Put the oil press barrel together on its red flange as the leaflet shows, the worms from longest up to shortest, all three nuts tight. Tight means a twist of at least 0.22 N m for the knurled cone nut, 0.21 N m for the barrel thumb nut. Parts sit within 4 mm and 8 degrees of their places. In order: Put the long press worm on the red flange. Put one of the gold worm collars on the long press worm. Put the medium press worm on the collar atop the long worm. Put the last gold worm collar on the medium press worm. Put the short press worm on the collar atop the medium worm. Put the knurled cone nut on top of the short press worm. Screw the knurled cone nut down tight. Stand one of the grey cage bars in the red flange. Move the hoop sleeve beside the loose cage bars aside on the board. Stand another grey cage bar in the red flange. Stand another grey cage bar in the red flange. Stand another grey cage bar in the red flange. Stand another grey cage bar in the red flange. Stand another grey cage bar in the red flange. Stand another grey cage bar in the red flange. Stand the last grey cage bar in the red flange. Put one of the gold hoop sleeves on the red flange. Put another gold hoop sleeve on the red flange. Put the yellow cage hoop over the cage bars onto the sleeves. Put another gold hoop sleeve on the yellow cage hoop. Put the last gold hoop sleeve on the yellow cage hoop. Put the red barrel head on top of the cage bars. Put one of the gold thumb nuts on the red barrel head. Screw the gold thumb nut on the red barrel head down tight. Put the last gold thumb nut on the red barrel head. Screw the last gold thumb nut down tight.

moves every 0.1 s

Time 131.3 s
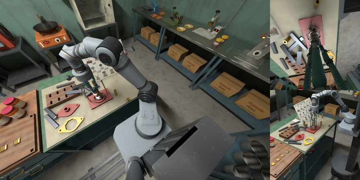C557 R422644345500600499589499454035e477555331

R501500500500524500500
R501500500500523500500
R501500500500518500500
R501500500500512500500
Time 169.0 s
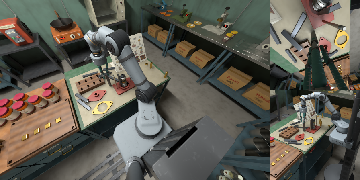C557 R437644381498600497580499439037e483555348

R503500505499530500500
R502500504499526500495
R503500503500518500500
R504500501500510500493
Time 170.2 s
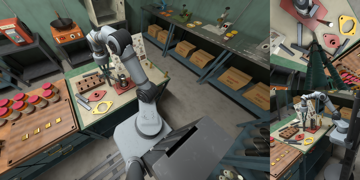C557 R441644383498600497542498409020e486554348

hold
hold
R501493500
R501487500
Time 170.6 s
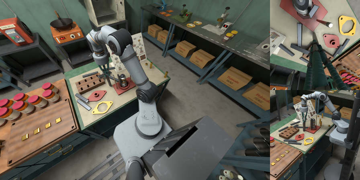C557 R441643383498600497542498409020e486554348

R500484501
R500484500
hold
R500496500
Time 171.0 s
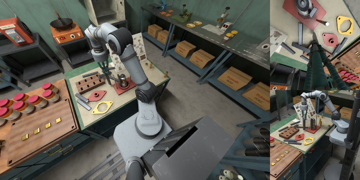C557 R441638383498600497542498409020e486553347

hold
hold
R504492501
R510485504500501500500
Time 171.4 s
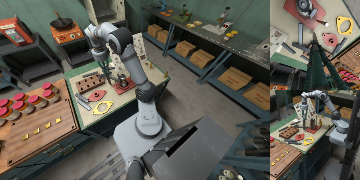C557 R442636383498600497542498409020e487552347

R521483509500505500500
R532486514500510500500
R541489518501512500500
R546491520501513499500
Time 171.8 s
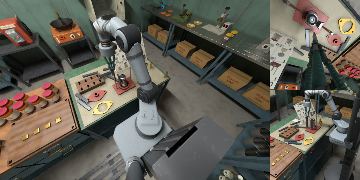C557 R456630390498600498528499404020e495550347

R547492520500514499500
R545492519500513499500
R540494514501511499500
R534496508501510499500
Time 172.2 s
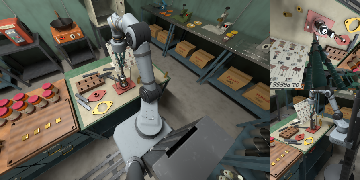C557 R475628397499600499510499401020e506548348

R525499497e519496494
R517502488500502500500
R512504482
R509504480
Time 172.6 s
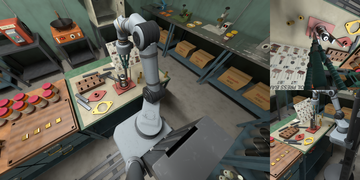C557 R482630393499600500506500400020e513545344

R507503483
R505502486
R503501492
R502500497
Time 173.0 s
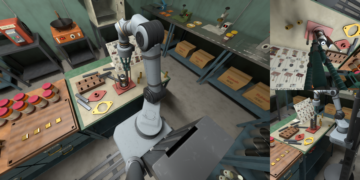C557 R484631388499600499507500400020e516543340

hold
hold
hold
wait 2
R499499499
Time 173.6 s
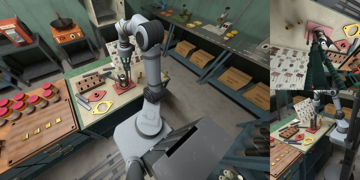C557 R484631388499600499506499400020e516543340

R498501498
R497502498
R497503498
R498503498
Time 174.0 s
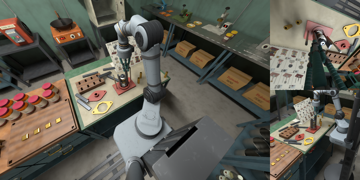C557 R483633387499600499507499400020e516543340

R499504498
R499504499500499500500
R500504500
R500504500
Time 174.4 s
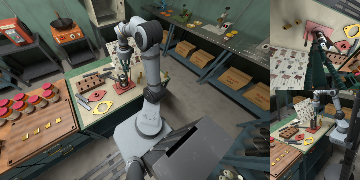C557 R483635387499600499507499400020e515544340

R500504500
R500503500
R500503499
R500503499
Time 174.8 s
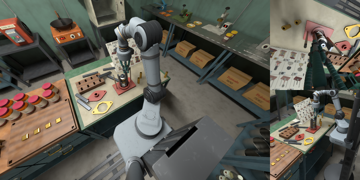C557 R483637387499600499507499400020e515544341

R500503500
R501503500
R501503500
R500503500
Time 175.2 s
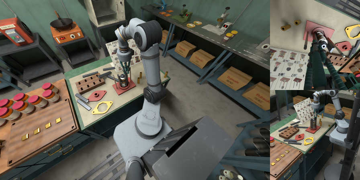C557 R483639387499600499507499400020e515544341

R500503499
R500502499
R500499500
hold
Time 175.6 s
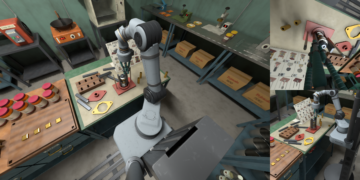C557 R483639387499600499507500400020e514544341

hold
hold
hold
hold
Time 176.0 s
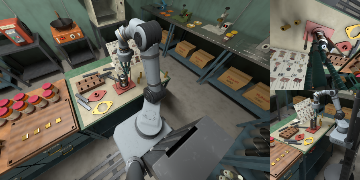C557 R483639387499600499507500400020e514544341

R500500499500500500514
R500500499500500500507
hold
hold
hold
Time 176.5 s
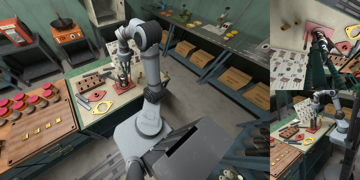C557 R483639387499600499507500400027e514544341

R500499500
R500498500
R500493500
R500486500
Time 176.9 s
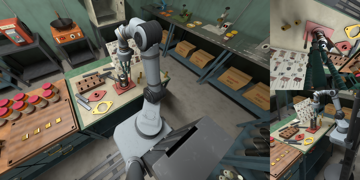C557 R483637387499600499507500400027e515544341

R496478502
R491475506500500500509
R477484514500493500500
R464497523500485499517
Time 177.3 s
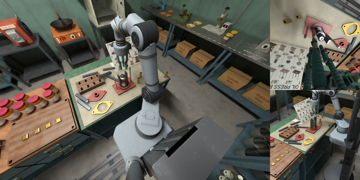C557 R476629391498600500514500401036e511544342

R457510528500481499500
R457520528501481499510
R467534522501484500500
R478545515501487500506
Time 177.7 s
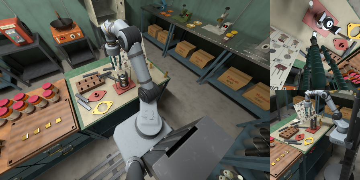C557 R460640401500600499539499408051e496553354

R488552508501489500500
R495554503501491501503
R499549501501493501500
R500541500501494501500
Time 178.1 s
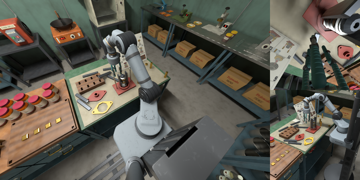C557 R458661402501600499550499413057e491561360

R500530500501496501500e501512505
R500520500501497501500
R501510500
hold
